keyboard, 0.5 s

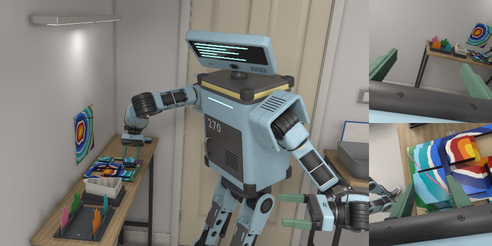R -239 709 1542, -7 75 -66, -99 0 11, 54. L 312 523 838, -98 7 16, 16 -5 99, 110. Base. Camera 782, 2 31 95, 100 -5 0

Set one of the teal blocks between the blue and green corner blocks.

R> a1 f10 s1 q1 x10
